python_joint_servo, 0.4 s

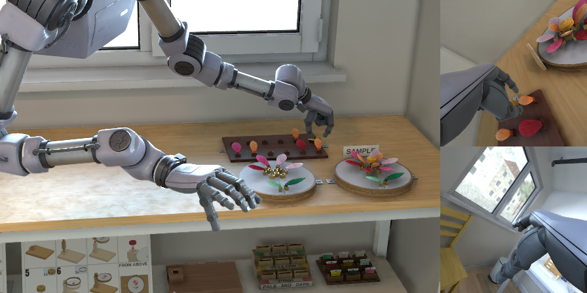R joints -32 2 134 137 29 -134, 406 -235 252, 67 -20 -71, 67 -25 70, 96, tips 15 -12 123, 26 105 124, 5 106 125, -16 106 122, -40 102 103. L joints 11 32 54 2 -35 30, 467 645 67, -4 19 -98, -84 -53 -7, 16, tips 15 -25 124, 22 -68 126, 5 -43 74, -11 -40 66, -27 -37 59. Torso joints 652. Base. Camera 668 -1424 930, -22 89 -41, 97 25 2
right.servo_j([-0.556, 0.042, 2.337, 2.394, 0.498, -2.338])
right.gripper.move(0.096)
right.move_thumb(0.015, -0.012, 0.123)
right.move_index(0.026, 0.105, 0.124)
right.move_middle(0.005, 0.106, 0.125)
right.move_ring(-0.016, 0.106, 0.122)
right.move_little(-0.040, 0.102, 0.103)
left.servo_j([0.184, 0.551, 0.951, 0.041, -0.612, 0.527])
left.gripper.move(0.016)
left.move_thumb(0.015, -0.025, 0.124)
left.move_index(0.022, -0.068, 0.126)
left.move_middle(0.005, -0.043, 0.074)
left.move_ring(-0.011, -0.040, 0.066)
left.move_little(-0.027, -0.037, 0.059)
torso.move(0.652)
base.move(0.000, 0.000, 0.000)

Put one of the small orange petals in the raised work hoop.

left.servo_j([0.217, 0.530, 0.870, 0.021, -0.556, 0.518])
left.move_index(0.022, -0.066, 0.126)
left.move_ring(-0.011, -0.040, 0.067)
left.move_little(-0.027, -0.037, 0.060)
